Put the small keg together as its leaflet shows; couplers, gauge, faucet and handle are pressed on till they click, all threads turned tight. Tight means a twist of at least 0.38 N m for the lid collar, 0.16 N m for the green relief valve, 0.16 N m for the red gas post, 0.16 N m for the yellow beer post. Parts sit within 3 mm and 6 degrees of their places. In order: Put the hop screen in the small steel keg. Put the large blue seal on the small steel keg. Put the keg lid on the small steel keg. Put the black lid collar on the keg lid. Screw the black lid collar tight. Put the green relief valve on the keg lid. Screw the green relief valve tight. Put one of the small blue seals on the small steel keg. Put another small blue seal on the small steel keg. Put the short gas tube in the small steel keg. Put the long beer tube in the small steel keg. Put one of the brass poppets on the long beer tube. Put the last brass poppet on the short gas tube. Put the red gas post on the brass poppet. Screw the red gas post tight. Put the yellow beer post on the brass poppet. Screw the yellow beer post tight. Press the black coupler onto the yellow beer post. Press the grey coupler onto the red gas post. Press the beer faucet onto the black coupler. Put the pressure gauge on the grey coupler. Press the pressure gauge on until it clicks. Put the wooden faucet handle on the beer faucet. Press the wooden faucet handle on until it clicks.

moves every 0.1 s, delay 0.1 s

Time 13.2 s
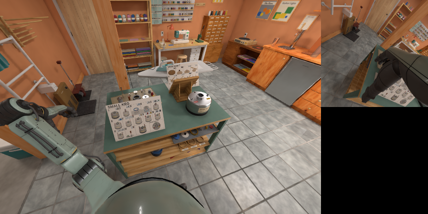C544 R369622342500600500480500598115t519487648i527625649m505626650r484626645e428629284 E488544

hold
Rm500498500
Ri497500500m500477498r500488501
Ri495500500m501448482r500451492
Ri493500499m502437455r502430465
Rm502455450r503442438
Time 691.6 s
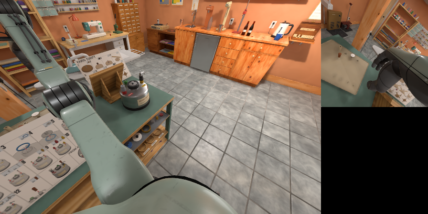C545 R352564376498600501417497556050t519522648i530591650m508591650r487548579e432555313 E521545

B459501463
B457502460
B455502458
B452502457
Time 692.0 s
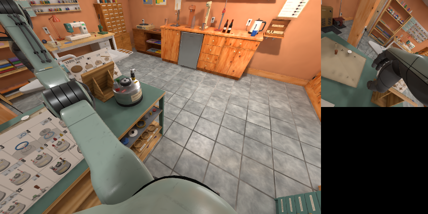C545 R352564376498600501417497556050t519522648i530591650m508591650r487548579e433555313 E521545

R500499499 B450502455
B447503452
B445503451
B444503451
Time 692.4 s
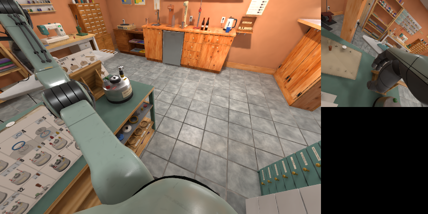C545 R352564376498600501417497556050t519522648i530591650m508591650r487548579e433555313 E521545

B443503450
B441503447
B440503446
R500500500 B439504444
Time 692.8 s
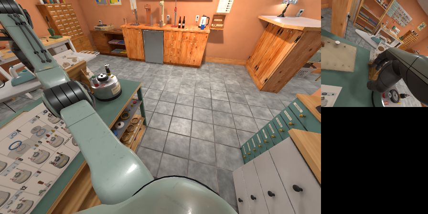C545 R352564376498600501417497556050t519522648i530591650m508591650r487548579e433555313 E521545

B437504443
B436504444
B436504444
B435504442
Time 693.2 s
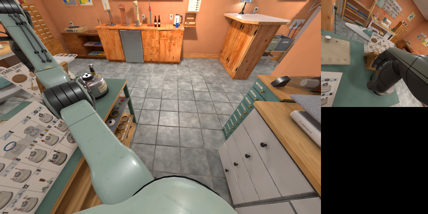C545 R352564377498600501417497556050t519522648i530591650m508591650r487548579e432555313 E521545

B434504441
B434504441
B434504441
R500500500 B433504441
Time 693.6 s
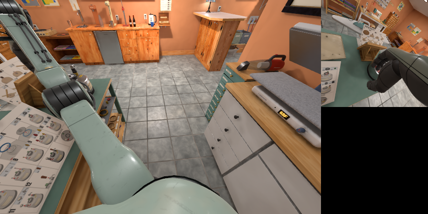C545 R352564377498600501417497556050t519522648i530591650m508591650r487548579e433555313 E521545

B434504440
B434504440
B435504441
B435504442
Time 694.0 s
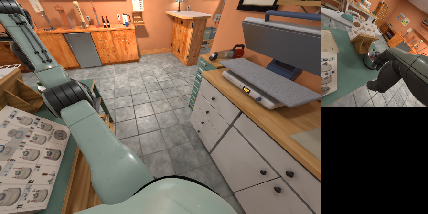C545 R352564377498600501417497556050t519522648i530591650m508591650r487548579e433555313 E521545

B435504443
B436504444
B438504445
B439504446
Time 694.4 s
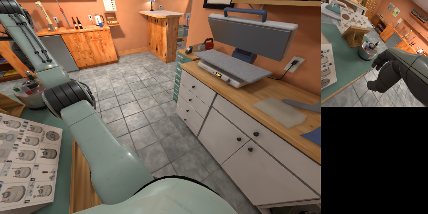C545 R352564377498600501417497556050t519522648i530591650m508591650r487548579e433555313 E521545

B440504448
B441503450
B442503452
R499500499 B444503452
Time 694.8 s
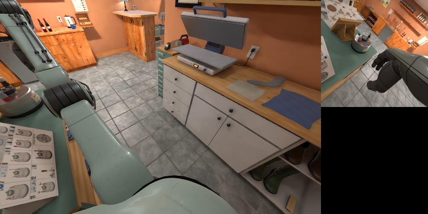C545 R352564377498600501417497556050t519522648i530591650m508591650r487548579e433555313 E521545

B446503454
B448502457
B450502458
B452502459
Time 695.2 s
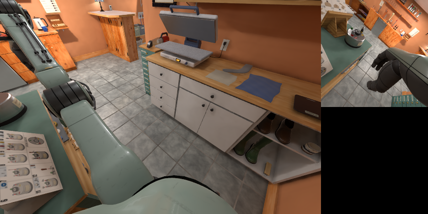C545 R352564377498600501417497556050t519522648i530591650m508591650r487548579e432555313 E521545

B454502461
B456502464
B459501466
B462501469
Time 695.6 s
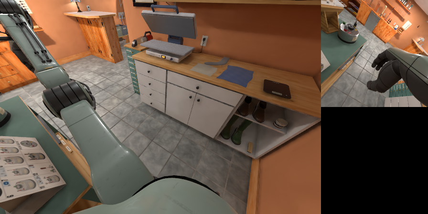C545 R352564377498600501417497556050t519522648i530591650m508591650r487548579e433555313 E521545

R499500500 B464501470
B467501472
B469501475
B472501477
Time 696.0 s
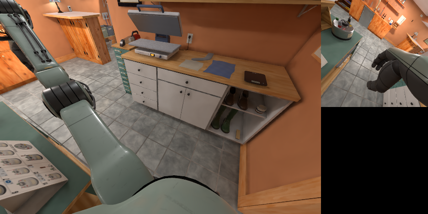C545 R352564377498600501417497556050t519522648i530591650m508591650r487548579e433555313 E521545

B475500480
R500500500 B478500483
R499501499 B481500484
B484500486
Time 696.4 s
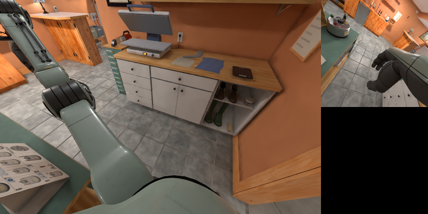C545 R352564376498600501417497556050t519522648i530591650m508591650r487548579e433555313 E521545

B487500489
B490500490
B494500492
B497500495
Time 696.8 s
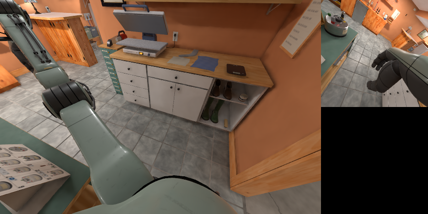C545 R352564376498600501417497556050t519522648i530591650m508591650r487548579e432555313 E521545

hold
hold
hold
hold
